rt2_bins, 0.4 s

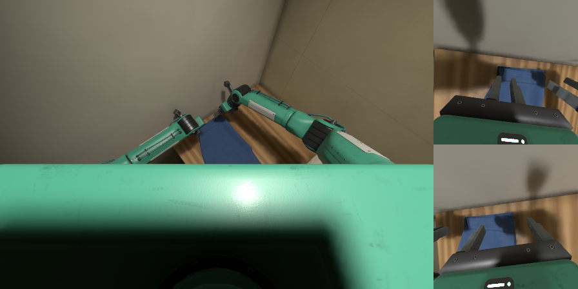R 663 -33 88, 20 38 -90, 66 -73 -16, 96. L 553 109 88, 45 -5 -89, 51 -81 30, 21. Base. Head 0 66. Camera 115 0 859, 40 0 -91, 0 -100 0

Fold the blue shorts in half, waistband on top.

0 136 130 114 122 134 128 155 142 129 112 125 139 129 151 128 128 128 128 128
